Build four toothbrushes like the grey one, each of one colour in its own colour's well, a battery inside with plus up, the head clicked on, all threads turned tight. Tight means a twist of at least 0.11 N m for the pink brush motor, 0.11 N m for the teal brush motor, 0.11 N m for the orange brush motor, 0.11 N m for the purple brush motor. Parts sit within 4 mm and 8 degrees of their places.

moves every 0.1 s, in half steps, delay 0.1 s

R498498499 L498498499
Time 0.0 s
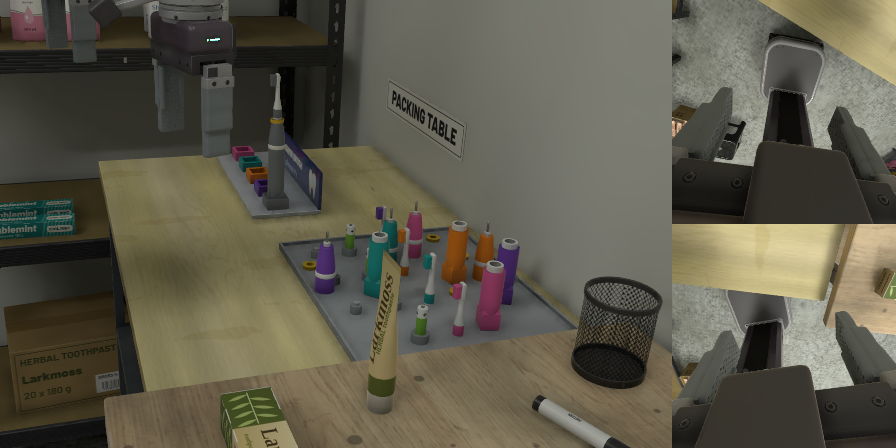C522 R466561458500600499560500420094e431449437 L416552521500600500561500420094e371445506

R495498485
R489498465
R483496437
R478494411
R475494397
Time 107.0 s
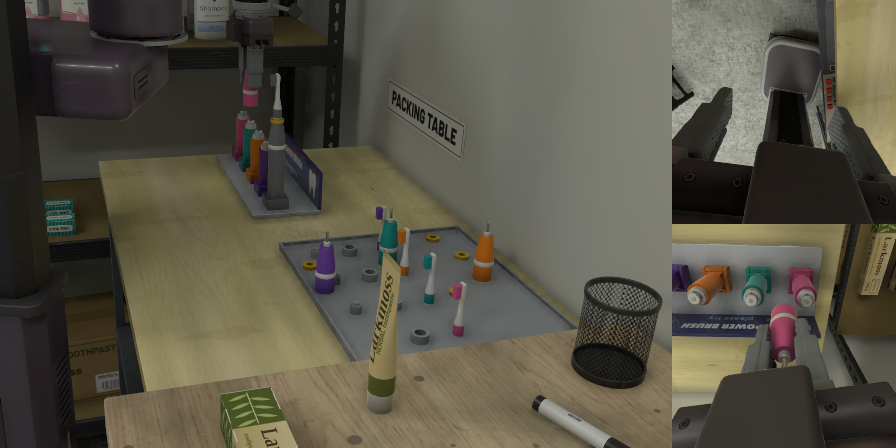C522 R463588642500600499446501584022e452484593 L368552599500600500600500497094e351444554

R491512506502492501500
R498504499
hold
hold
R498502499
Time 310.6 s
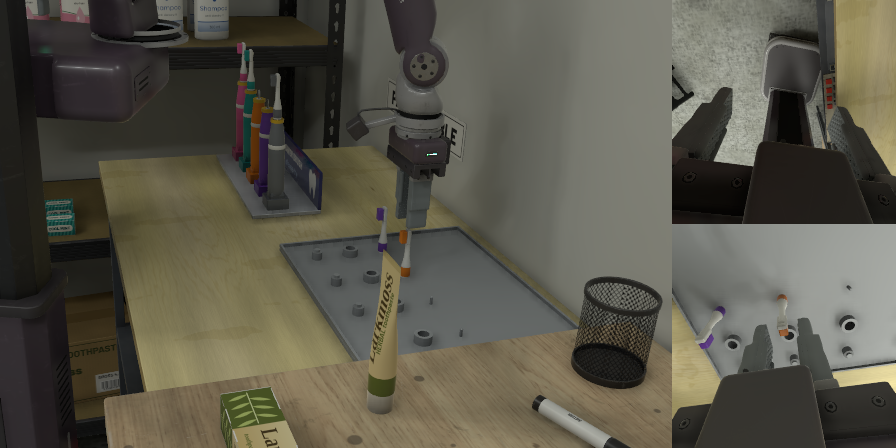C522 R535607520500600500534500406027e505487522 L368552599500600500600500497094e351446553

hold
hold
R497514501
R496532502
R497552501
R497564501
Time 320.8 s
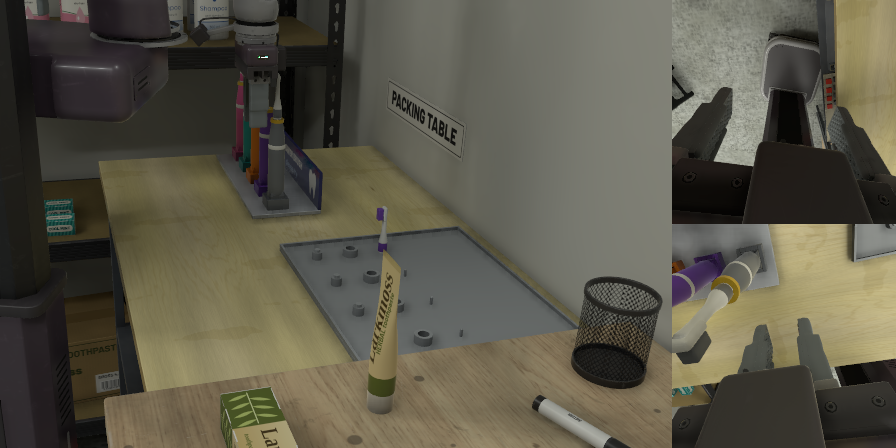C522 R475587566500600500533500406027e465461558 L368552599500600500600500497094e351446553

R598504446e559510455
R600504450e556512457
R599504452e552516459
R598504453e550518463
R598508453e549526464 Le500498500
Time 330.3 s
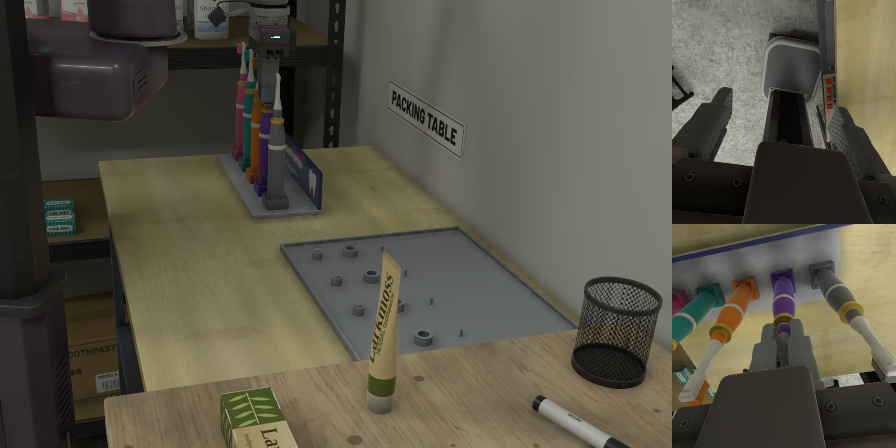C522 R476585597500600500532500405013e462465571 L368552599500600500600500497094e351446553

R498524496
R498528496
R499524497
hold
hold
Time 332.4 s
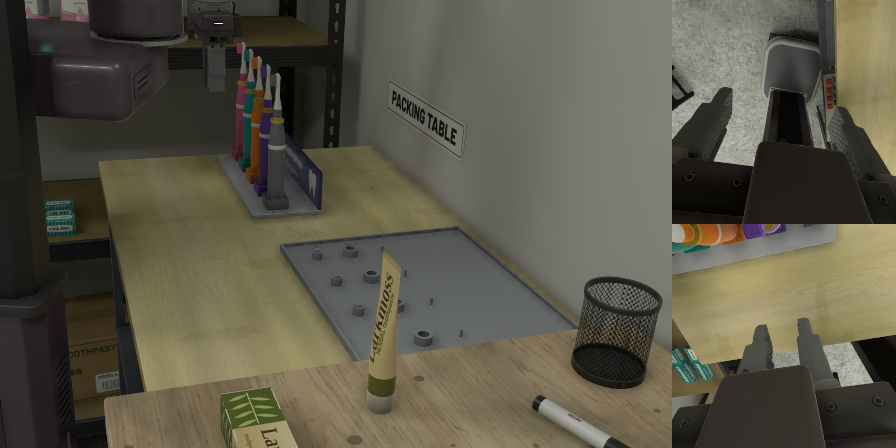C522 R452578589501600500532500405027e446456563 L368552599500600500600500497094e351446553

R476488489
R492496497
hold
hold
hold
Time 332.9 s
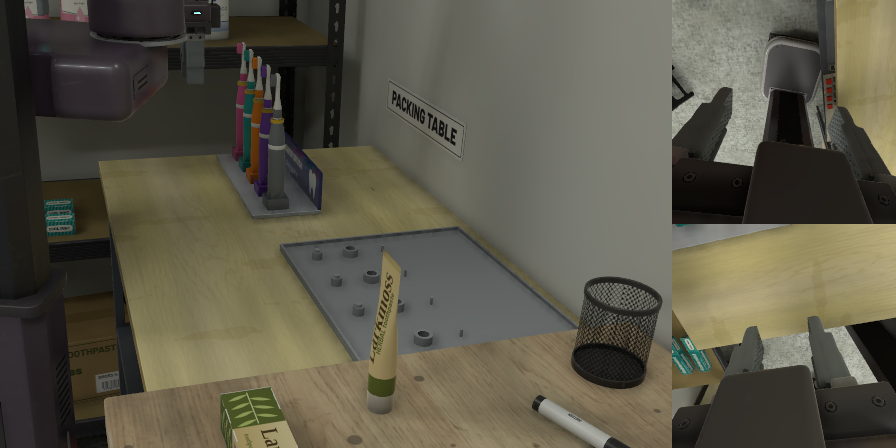C522 R445575586500600500533499405045e442454559 L368552599500600500600500497094e351446553

R499498497
hold
hold
hold
hold
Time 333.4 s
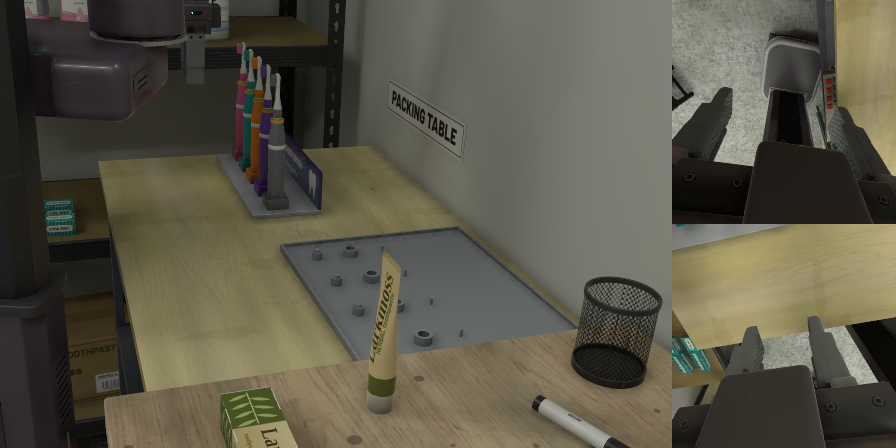C522 R445575586500600499532499405045e442454559 L368552599500600500600500497094e351446553

hold
hold
hold
hold
hold
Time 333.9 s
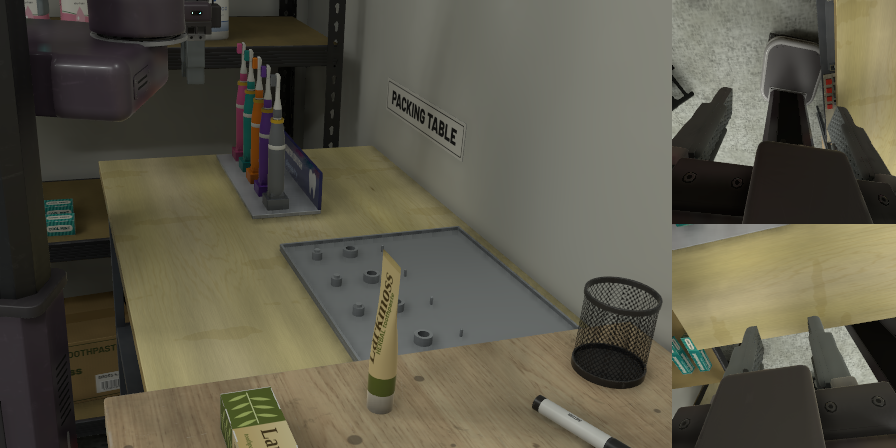C522 R445575586500600499532499405045e442454559 L368552599500600500600500497094e351446553

done
